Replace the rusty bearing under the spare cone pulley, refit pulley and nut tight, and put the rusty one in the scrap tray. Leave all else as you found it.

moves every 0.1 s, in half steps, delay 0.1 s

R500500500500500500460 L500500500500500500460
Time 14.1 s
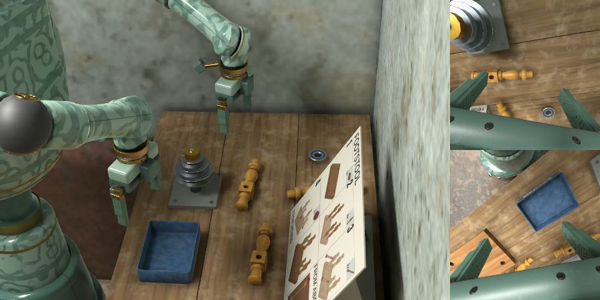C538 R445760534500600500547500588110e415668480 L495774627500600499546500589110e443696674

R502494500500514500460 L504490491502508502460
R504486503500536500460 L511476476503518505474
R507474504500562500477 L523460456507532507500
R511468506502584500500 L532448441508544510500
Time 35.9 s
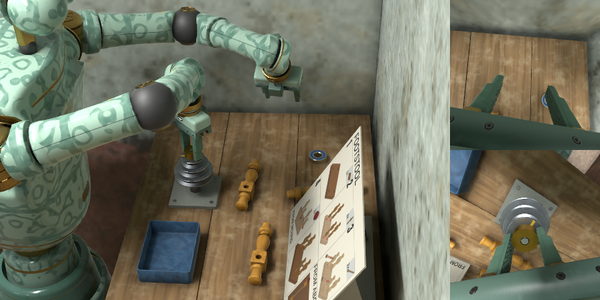C538 R468783605500600499438501578036e457702539 L525771648513587548596500474066e466731671

R498502502502526502500
R498500502500558502500
R498500502500588500500
R498498500500604500500
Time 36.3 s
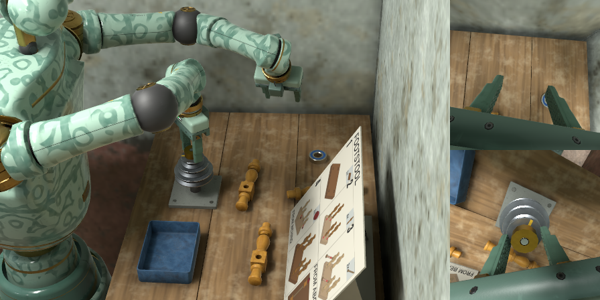C538 R468784605499600500456500590047e458703539 L525771647513587548596500474066e466731671

R500498500500608500500
R500500500500608500500
R498500500500608500500
R498500500500608500500
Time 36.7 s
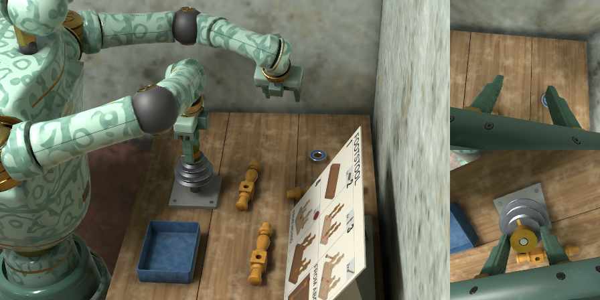C538 R468784606500600500521500598047e458704539 L525771647513587548596500474066e466731671

R500498500498608500500
R500498500498608502500
R498498500500606500500
R498500500500608500500
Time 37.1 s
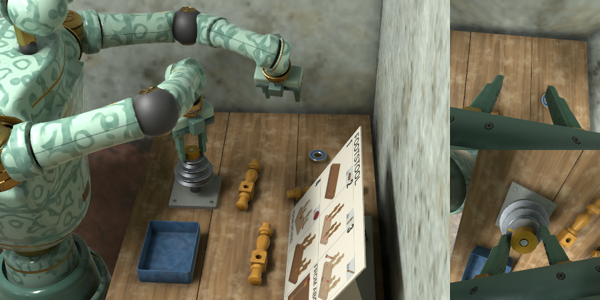C538 R468784606499600500589501546047e458705538 L525771648513587548596500474066e466731671

R498500500500608500500
R500500500500608500500
R500498500500606500500
R498498500500606500500
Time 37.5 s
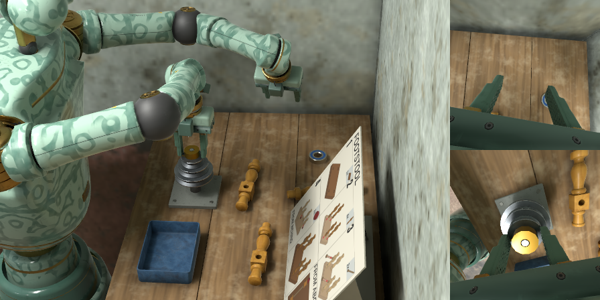C538 R468784605499600500598501480047e459706537 L525771647513587548596500474066e466731671

R498498500498608500500e503518495
R498500500498608500500
R500500500500608500500
R498500500500608500500
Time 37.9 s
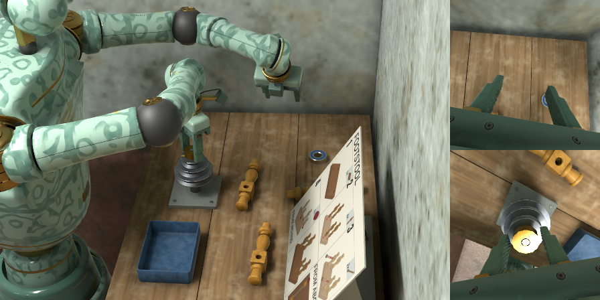C538 R468784605500600500548500412047e459710536 L525771648513587548596500474066e466731671

R498500500500608502500
R498498500500608502500
R500498500500606500500
R500498500498606500500
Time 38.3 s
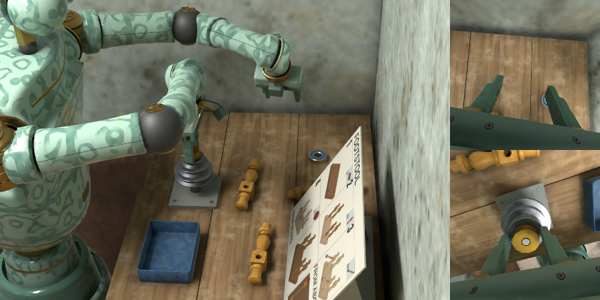C538 R468784605499600500472500404047e460713535 L525771648513587548596500474066e466731671

R500500500498608500500
R498500500500608500500
R498498500500602500500
R498498500500574502500
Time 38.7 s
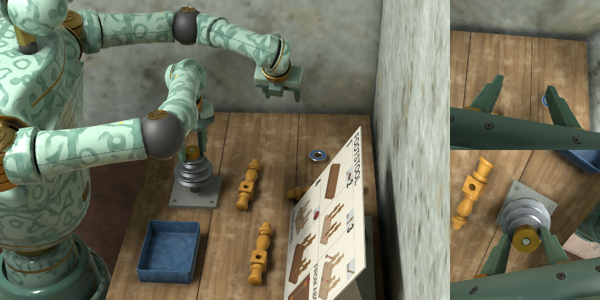C538 R468784605500600500413500451047e460716535 L525771648513587548596500474066e466731671

R500500500500542500477
R500500500500518500500
R502500500500500500500
R500500502500458500500
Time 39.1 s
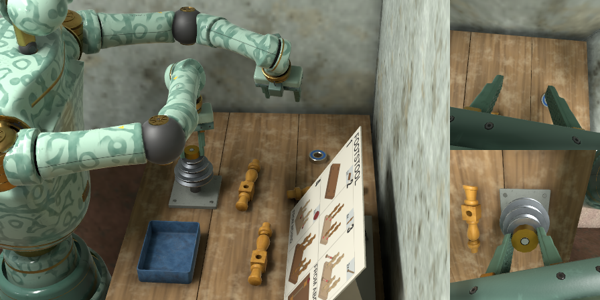C538 R468784605499600500401499487036e460718534 L525771647513587548596500474066e466731671

R500500502500416500500
R500500500500392500500
R500500500500386498500
R502500500502386498500
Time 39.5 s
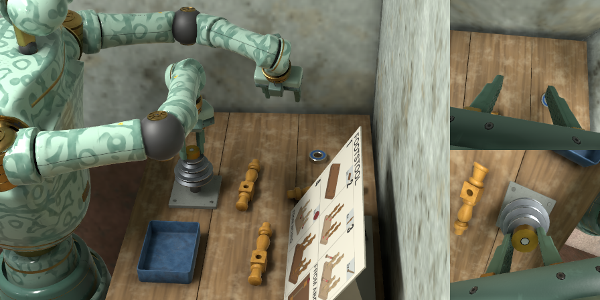C538 R468784605499600500418499443036e460715535 L525771647513587548596500474066e466731671

R502500502502386498500
R502500502502386498500
R502500502502388498500
R502500502502388498500
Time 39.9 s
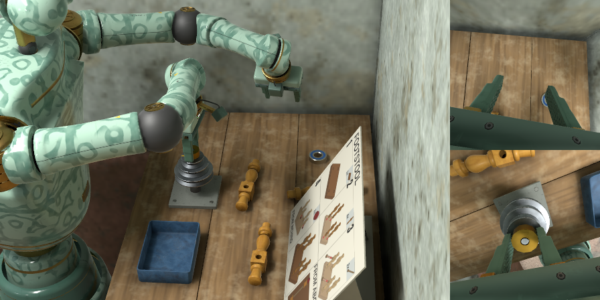C538 R468783605499600500486499401036e460711536 L525771647513587548596500474066e466731671

R502500502502388498500
R502500502502386498500
R502500502502386498500
R502500502502388500500
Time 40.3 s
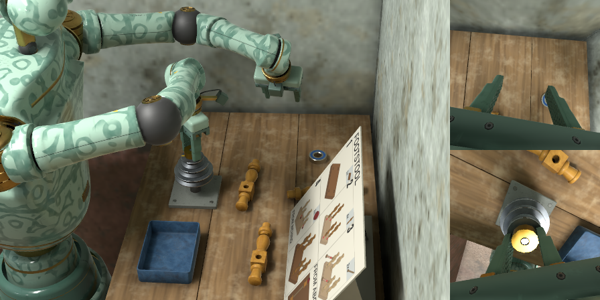C538 R468783605499600499561500421036e459708537 L525771647513587548596500474066e466731671

R501500504504388501500
R501500504504388501500
R499500504502386500500
R499500504502386500500
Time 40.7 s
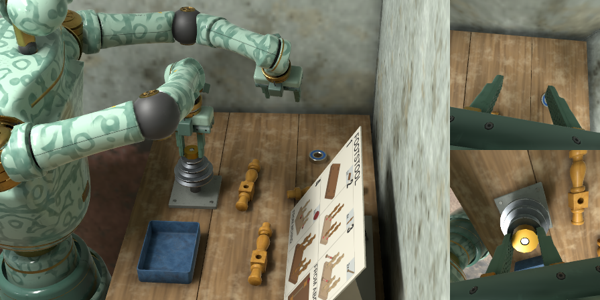C538 R468783605500600499599500489036e458706538 L525771647513587548596500474066e466731671

R499500504502388500500
R499500504502388500500
R499500504502386502500
R499500504502386502500
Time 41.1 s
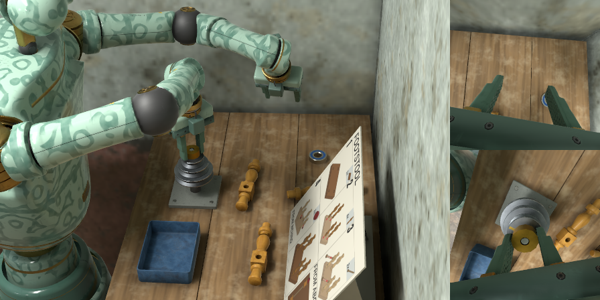C538 R468783605500600499577500564036e458704538 L525771647513587548596500474066e466731671

R500500502502388500500
R500500502502388500500
R500502502502388500500
R500502502502388500500
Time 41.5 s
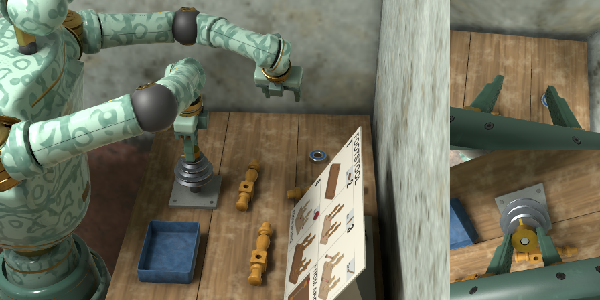C538 R468783605500600499516501599036e458702539 L525771647513587548596500474066e466731671

R498502502502394500500
R498502502502432500500
R498502502502474502500
hold
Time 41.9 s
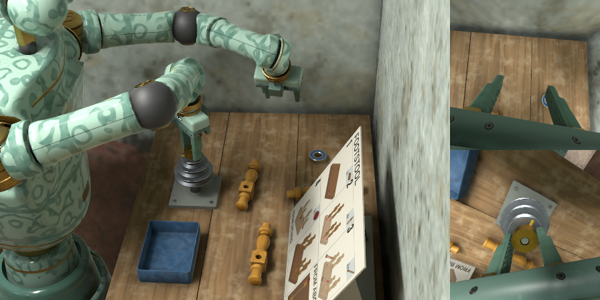C538 R468783605500600499442501581036e457701539 L525771648513587548596500474066e466731671

hold
R500500500500500500500
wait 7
R500500500500502500511
R500500502502512502500
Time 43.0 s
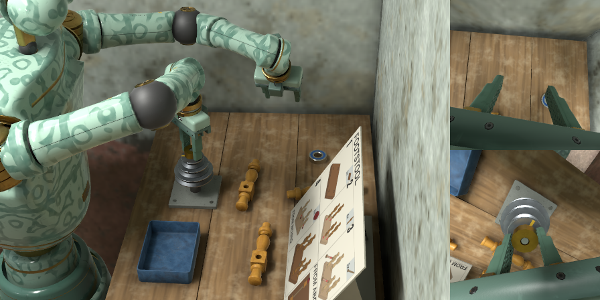C538 R468783605500600499440501580036e457701539 L525771648513587548596500474066e466731671

R498502502502528502500
R498500500500560500500
R498498500500588500500
R498498500500604500500
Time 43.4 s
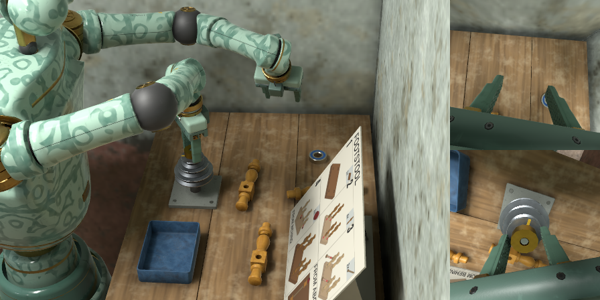C538 R468783605500600500467500595047e457702539 L525771648513587548596500474066e466731671

R498500500500608500500
R500500500498608500500
R500498500500608500500
R498498502500608500500
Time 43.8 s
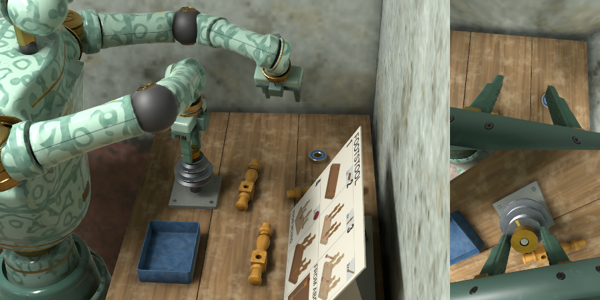C538 R468783605500600500543500590047e458703539 L525771648513587548596500474066e466731671

R498500500500608500500
R498500500500606502500
R500498500500606500500
R500498500498608500500
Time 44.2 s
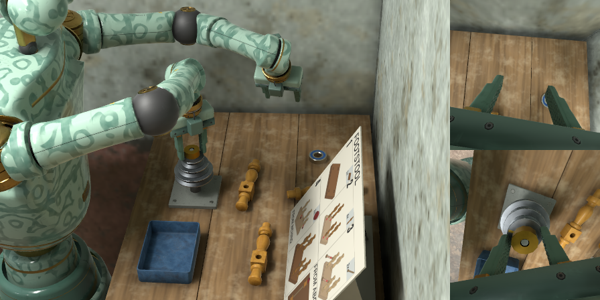C538 R468783605499600500590501543047e458704538 L525771648513587548596500474066e466731671

R498498500498608500500
R498500500500608500500
R500500500500608500500
R500500500500608500500
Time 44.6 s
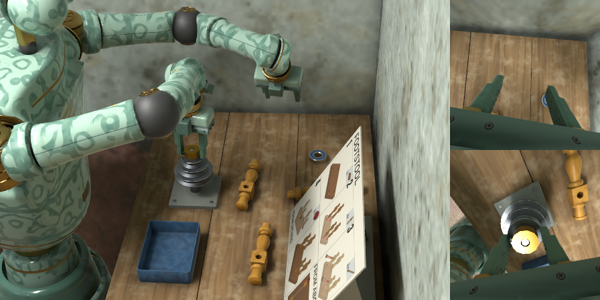C538 R468783605500600500595500468047e458705538 L525771648513587548596500474066e466731671

R498498500500608500500
R498498500500608500500
R498498500498606500500
R498500500498606502500
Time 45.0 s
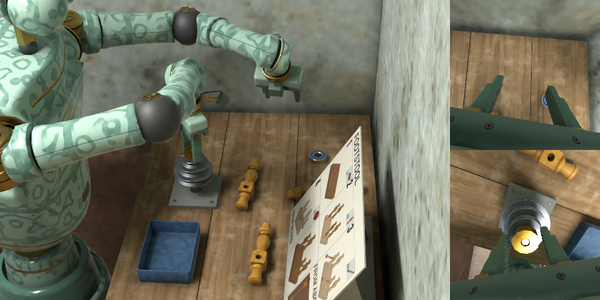C538 R468783605500600500535500406047e459707537 L525771647513587548596500474066e466731671

R500500500500608500500e504520493
R500500500500608500500
R498498500500608500500
R498498500500608500500
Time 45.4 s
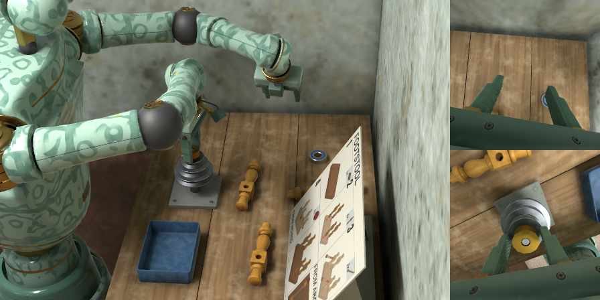C538 R468783605499600500460500408047e459711536 L525771647513587548596500474066e466731671

R498500500500608500500
R500500500498608502500
R500498500498602502500
R498498502500574500500
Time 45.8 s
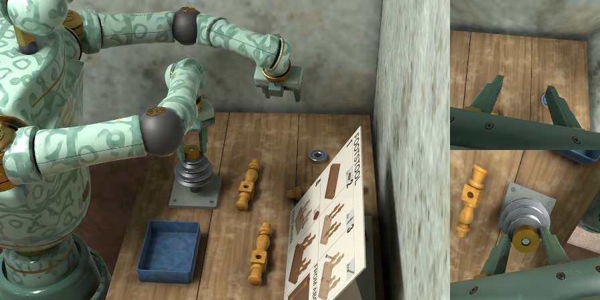C538 R468783605500600500411500455047e460714535 L525771647513587548596500474066e466731671

R498500500500542500477
R498500500500518500500
R500500500500500500500
R500500500500458500500
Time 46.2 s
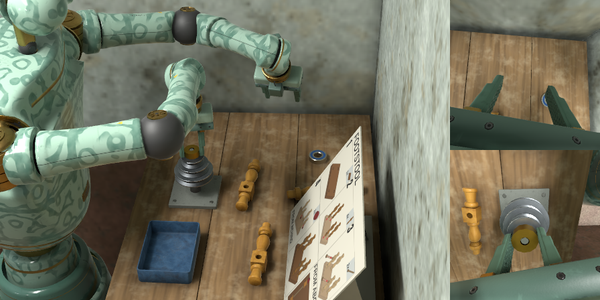C538 R468783605499600500400499490036e460716535 L525771647513587548596500474066e466731671

R500500500500416498500
R500500500500392498500
R500500500500388498500
R502500500502388498500
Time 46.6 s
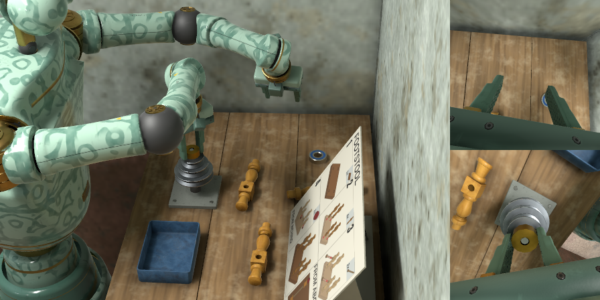C538 R468783605499600500423499436036e460713535 L525771647513587548596500474066e466731671

R502500500502388498500
R502500500502388498500
R502500502502390498500
R502500502502390500500
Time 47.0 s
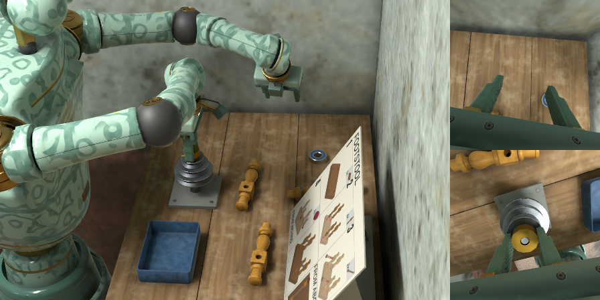C538 R467783605499600499493499400036e459709537 L525771647513587548596500474066e466731671

R502500502504388501500
R502500502504388501500
R502500502504388501500
R501500504504388501500
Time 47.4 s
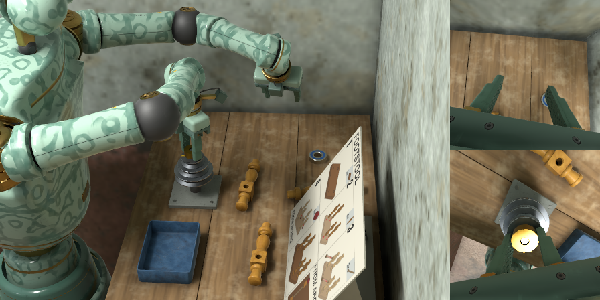C538 R468783605500600499566499425036e459707537 L525771647513587548596500474066e466731671

R501500504504388501500
R501500504504388501500
R501500504504388501500
R499500504502388502500
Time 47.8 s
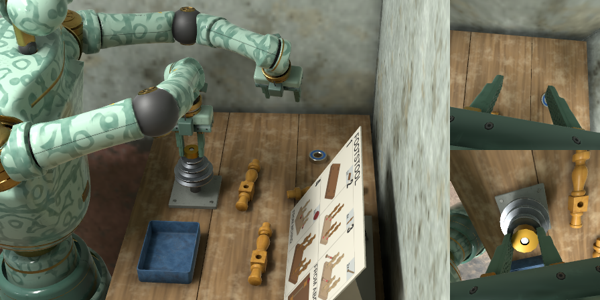C538 R468783605500600499599500486036e458704538 L525771647513587548596500474066e466731671

R499498504502388502500
R499498504502388502500
R499498504502388502500
R499496504502388502500
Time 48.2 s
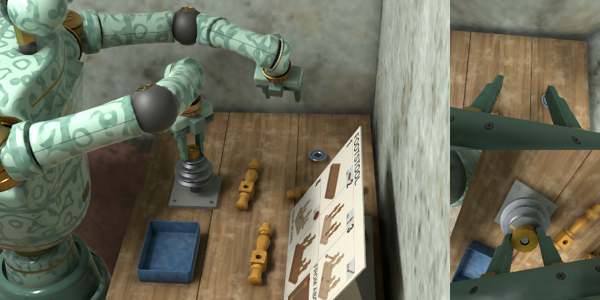C538 R468783605500600499578500562036e458703538 L525771647513587548596500474066e466731671

R497496504502388500500
R497496504502388500500
R497494504502388500500
R498494502502388500500
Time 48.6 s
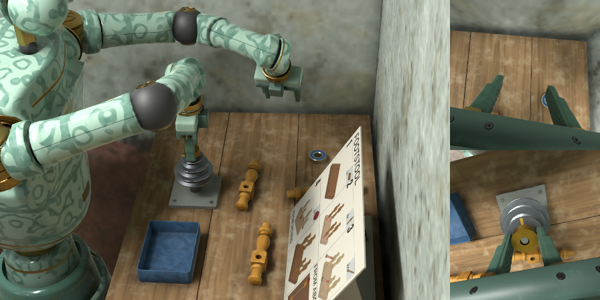C538 R468783605500600500509500600036e457702539 L525771648513587548596500474066e466731671

R498494502502396500500
R498494502502434500500
R498494502502474500500
hold
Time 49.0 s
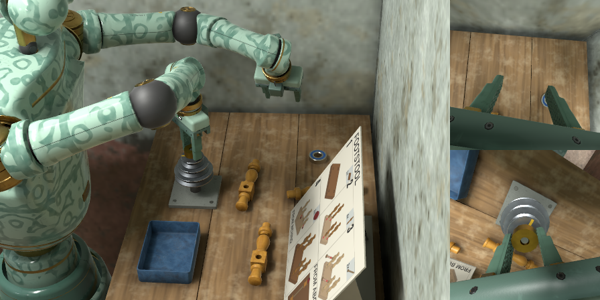C538 R468783605500600500444500583036e457701539 L525771648513587548596500474066e466731671

hold
R498496502502512500511
R498496502502528500500
R498498500500562502500
